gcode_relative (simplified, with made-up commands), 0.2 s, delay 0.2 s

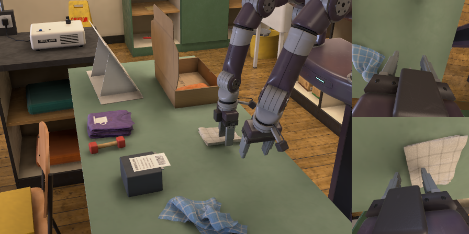R 426 -41 29, 0 -1 -100, 1 -100 1, 56. L 443 232 142, 0 -37 -93, -100 1 -1, 60. Base. Camera 917 1208 815, -21 -86 -47, -97 24 -1

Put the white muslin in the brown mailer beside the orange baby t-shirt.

T1 G91 G1 X0.2 Y-4.0 Z12.0 A0.0 B0.0 C0.0 S69.5
